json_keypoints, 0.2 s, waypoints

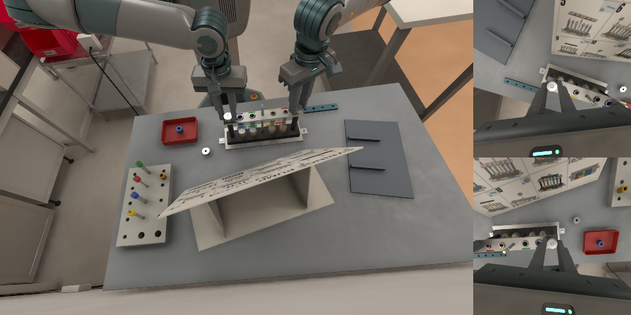R 572 -105 141, -1 0 -100, -45 -89 0, 26. L 624 98 141, 0 0 -100, 23 -97 0, 27. Camera 992 -161 659, -47 6 -88, 32 94 -10
{"right": {"points": [572.5, -105.5, 261.3, 582.1, -84.5, 141.3, 561.3, -126.1, 141.3]}, "left": {"points": [623.9, 98.0, 261.0, 629.3, 74.8, 141.1, 618.5, 120.2, 140.9]}}

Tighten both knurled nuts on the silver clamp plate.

{"right": {"points": [572.5, -105.1, 261.4, 581.6, -100.3, 141.4, 563.9, -109.7, 141.3]}, "left": {"points": [624.7, 98.6, 261.1, 620.3, 88.9, 141.2, 628.1, 107.7, 141.1]}}
